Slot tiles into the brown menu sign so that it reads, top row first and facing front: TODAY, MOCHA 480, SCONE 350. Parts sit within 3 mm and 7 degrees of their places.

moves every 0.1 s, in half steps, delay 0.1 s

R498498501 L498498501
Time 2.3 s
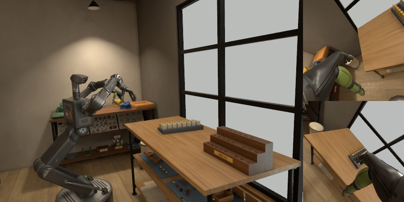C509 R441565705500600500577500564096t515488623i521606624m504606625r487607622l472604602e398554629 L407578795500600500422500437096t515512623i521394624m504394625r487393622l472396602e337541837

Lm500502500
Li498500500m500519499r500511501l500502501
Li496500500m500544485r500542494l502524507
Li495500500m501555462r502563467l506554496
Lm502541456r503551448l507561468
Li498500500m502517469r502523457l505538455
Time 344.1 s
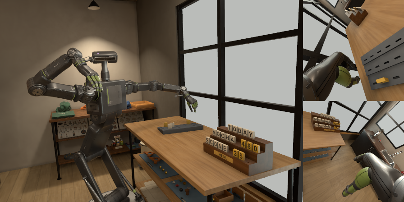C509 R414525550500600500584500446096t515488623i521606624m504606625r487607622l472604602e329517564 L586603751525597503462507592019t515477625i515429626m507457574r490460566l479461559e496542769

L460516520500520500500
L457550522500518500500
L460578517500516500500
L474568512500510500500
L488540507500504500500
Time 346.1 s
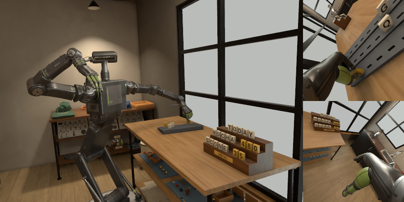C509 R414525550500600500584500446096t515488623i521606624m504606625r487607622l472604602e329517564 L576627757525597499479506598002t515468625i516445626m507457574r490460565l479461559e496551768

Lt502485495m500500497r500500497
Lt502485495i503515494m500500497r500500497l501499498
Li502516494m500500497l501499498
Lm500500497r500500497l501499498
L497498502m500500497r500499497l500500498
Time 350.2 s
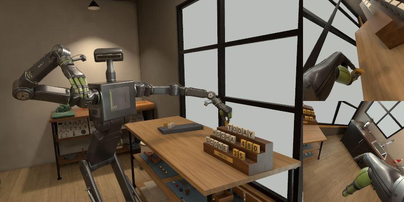C509 R412525498500600501574501432096t515488623i521606624m504606625r487607622l472604602e331517528 L630604646523597510438507578002t515467624i516445626m507455563r490458556l478459551e537546692

B531488484
B541484479
B548481476
B552480474
B552479474
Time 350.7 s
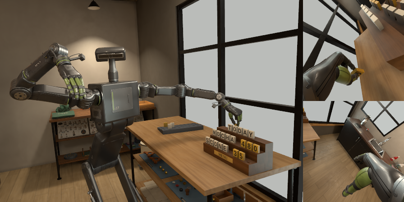C509 R413525482500600501569501428096t515488623i521606624m504606625r487607622l472604602e334517516 L640605616523597508443507582002t515467624i516445626m507455563r490458556l478459551e550547665

B550480475
B545482477
B538485480
B529489485
B518494491
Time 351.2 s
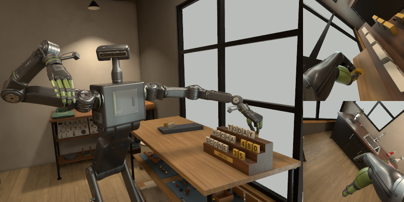C509 R412525458500600501562501422096t515488623i521606624m504606625r487607622l472604602e336517500 L650605570524597506451507587002t515467624i516445626m507455563r490458556l478459551e565546629

hold
hold
hold
hold
hold
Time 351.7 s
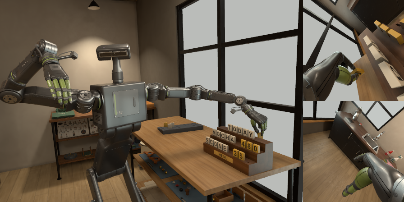C509 R411524456500600500561500421096t515488623i521606624m504606625r487607622l472604602e336517497 L651604564524597505452507588002t515467624i516445626m507455563r490458556l478459551e567546623

hold
hold
hold
hold
L491498494500482500500
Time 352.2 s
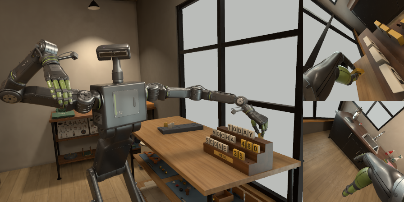C509 R411525454500600501561501421096t515488623i521606624m504606625r487607622l472604602e337517497 L651605562524597506453507588002t515467624i516445626m507455563r490458556l478459551e567546622

L482490479500464500500
L468448461500460500500
L458402451500460500500
L447388440500454500500
L434400422500446500500
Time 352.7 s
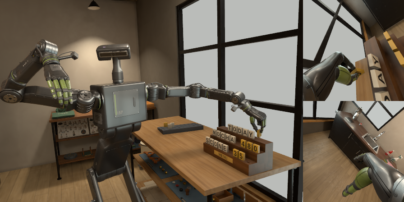C509 R411525455500600500561501421096t515488623i521606624m504606625r487607622l472604602e337517497 L645594556521597512430507571002t515467624i516445626m507455563r490458556l478459551e567542624

L423428408500438500500
L420462403500434500500e522488393
L421500404500436500500
L423536408500436500500t503486496r500499499
L432576419501438502500
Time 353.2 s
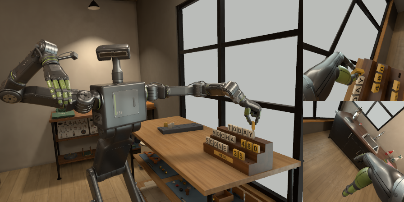C509 R411525454500600500561501421096t515488623i521606624m504606625r487607622l472604602e337517497 L625579532513597520403508522001t515467624i516445626m507455563r490458556l478459551e572539602

L446614438501444502500
L464620462502450499500
L482594483502456499500e472540423
L494562495500468500500
L497538500498482501500
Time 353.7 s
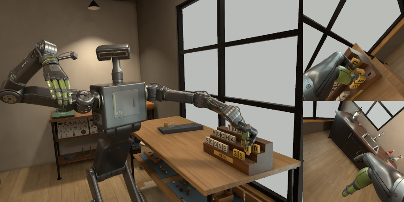C509 R411525454500600501561501421096t515488623i521606624m504606625r487607622l472604602e337517497 L612606517501597524405508471002t515467624i516446626m507455563r490457556l478459551e566551573

L498524501
L500508503
L501500504500500500500
hold
hold
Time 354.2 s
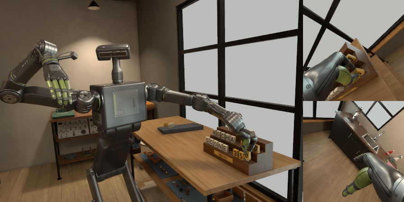C509 R411525454500600501561500421096t515488623i521606624m504606625r487607622l472604602e337517497 L612612517498597524407507463002t515467624i516446626m507455563r490457556l478459551e564554569

hold
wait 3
L502502503
L505506504497502502500
L505508504496502505500
L504508505498502504500
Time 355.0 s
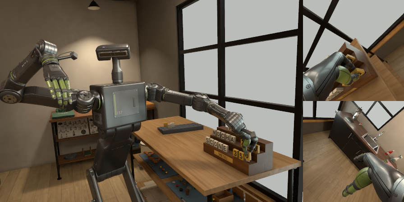C509 R411525454500600501561501421096t515488623i521606624m504606625r487607622l472604602e337517497 L612613517497597523407506464002t515467624i516446626m507455563r490457556l478459551e564554569

L502508503
L500508503
L498508501
L500510503
L500510503
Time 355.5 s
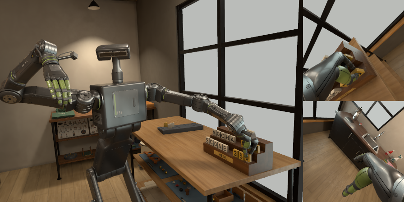C509 R411525454500600501561500421096t515488623i521606624m504606625r487607622l472604602e337517497 L613616517496597522406504465002t515467624i516446626m507455563r490457556l478459551e564556569

L500506503
hold
L500500503
hold
hold
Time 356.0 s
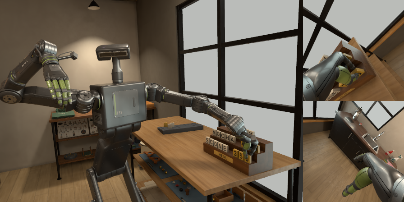C509 R411525454500600501561501421096t515488623i521606624m504606625r487607622l472604602e337517497 L612617517496597522406504465002t516467624i516446626m507455563r490457556l478459551e564556569

Lt501492498i501507498
L500500503500502500500t500501500i500501500
Lt500502500i500498500
Lt500504500i500496499
Lt500504500i499492499m500500502r500501502l500501501
Li499492499m500503504r500503503l501503503
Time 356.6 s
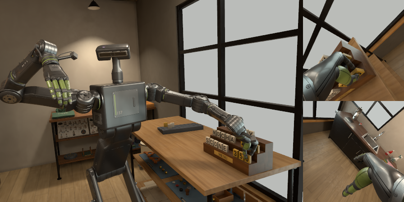C509 R411525454500600501561501421096t515488623i521606624m504606625r487607622l472604602e337517497 L612617517496597522406504466006t515470625i516444626m507455563r490457556l478459551e564556569

L501494502t500504500i499492500m500501507r500502506l501502505
L498484501t500505500i500491500m500500504r500501504
L498472501498498501500t500504500i500491501m500500503l500500502
L498462501m500500502r500500502l500500502
L495452496i500499500m499500505
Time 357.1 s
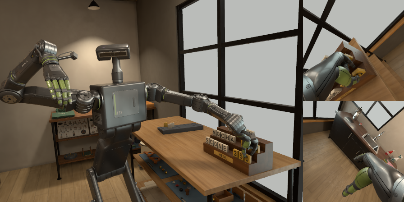C509 R411525454500600501561501421096t515488623i521606624m504606625r487607622l472604602e337517497 L612614517496597522406504465018t515476624i515430625m507457569r490459561l479461556e564555570

L485438486r500500502
L474430475m500500502r500500502l500500502
L458434457m500499501r500500502e491466462
L446444445r500500502
L446458445r500500502l501500501
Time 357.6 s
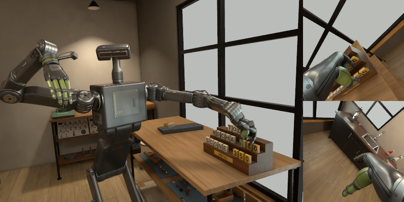C509 R411525454500600500561500421096t515488623i521606624m504606625r487607622l472604602e337517497 L606598511496598522406504465019t515477624i516429625m506457574r490460564l478461559e564548566

L452472453
L467484470
L484494485
L494500495
hold
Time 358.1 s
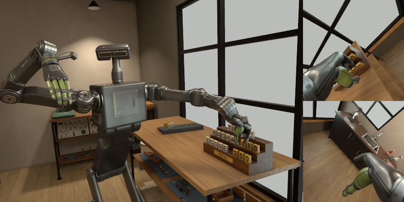C509 R411525454500600501561501421096t515488623i521606624m504606625r487607622l472604602e337517497 L596592500496597522406504465019t515477624i516429625m506456574r490460566l479461560e559545556

hold
hold
hold
hold
hold
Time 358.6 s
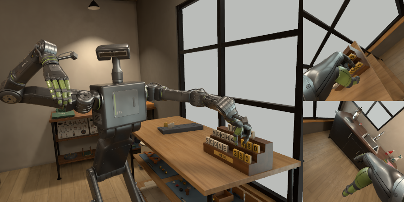C509 R411525454500600501561501421096t515488623i521606624m504606625r487607622l472604602e337517497 L595592499496597522406504465019t515477624i516429625m506456574r490460566l479461560e559546556

L501498504
hold
hold
hold
hold
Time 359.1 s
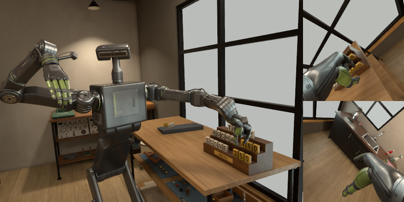C509 R411525454500600501561500421096t515488623i521606624m504606625r487607622l472604602e337517497 L595592499496597522406504465019t515477624i516429625m506456574r490460566l479461560e559546556

done
